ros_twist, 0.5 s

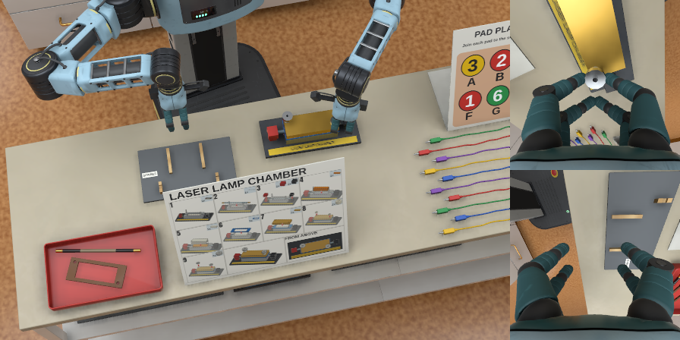R 350 -200 937, 0 0 -100, 98 -21 0, 70, tips 19 -43 131, 19 43 131, -19 43 131, -19 -43 131. L 515 194 892, 0 0 -100, -84 54 0, 21, tips 19 19 130, 19 -18 130, -19 -6 126, -19 6 126. Base. Camera 1239 -310 2625, -36 13 -92, 36 93 -1

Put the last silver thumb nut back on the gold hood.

right_twist: {linear: {x: 0.000, y: 0.000, z: 0.000}, angular: {x: 0.00, y: 0.00, z: 0.00}}
right_gripper: {position: 0.070}
right_thumb: {thumb_x: 0.000, thumb_y: 0.000, thumb_z: 0.000}
right_index: {index_x: 0.000, index_y: 0.000, index_z: 0.000}
right_middle: {middle_x: 0.000, middle_y: 0.000, middle_z: 0.000}
right_ring: {ring_x: 0.000, ring_y: 0.000, ring_z: 0.000}
left_twist: {linear: {x: -0.021, y: 0.007, z: 0.001}, angular: {x: 0.00, y: 0.00, z: 1.19}}
left_gripper: {position: 0.031}
left_thumb: {thumb_x: 0.000, thumb_y: 0.038, thumb_z: 0.011}
left_index: {index_x: 0.000, index_y: -0.055, index_z: 0.019}
left_middle: {middle_x: 0.000, middle_y: -0.027, middle_z: 0.009}
left_ring: {ring_x: 0.000, ring_y: 0.027, ring_z: 0.009}
cmd_vel: {linear: {x: 0.000, y: 0.000}, angular: {z: 0.000}}
